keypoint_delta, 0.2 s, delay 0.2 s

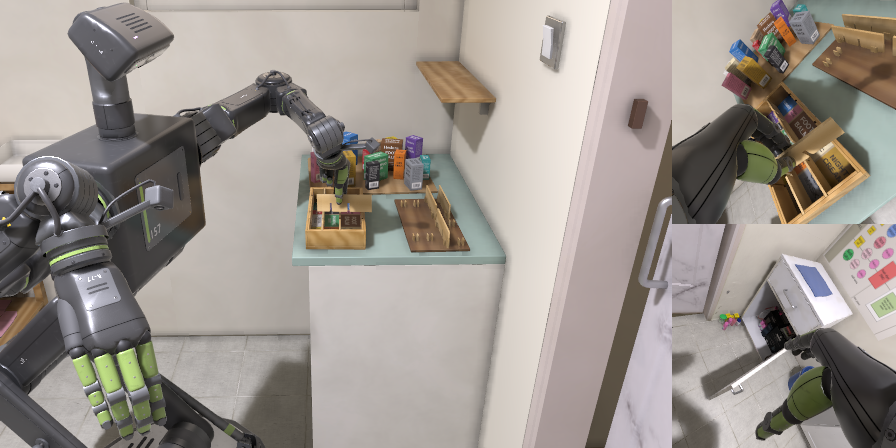R -220 444 492, -1 100 0, 59 0 -81, 96, tips 15 -12 123, 21 106 124, 4 106 125, -13 107 122, -28 104 102. L 10 595 1322, 0 100 0, -17 0 -98, 0, tips 14 -39 124, 20 -55 126, 3 -54 127, -10 -40 66, -21 -39 60. Base. Camera 708, 0 45 89, 100 0 0

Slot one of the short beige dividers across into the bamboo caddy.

R500500500t500500500 L479508509500499495494499505t500493498i500504499m500503499r500500500l500500500 B500500500
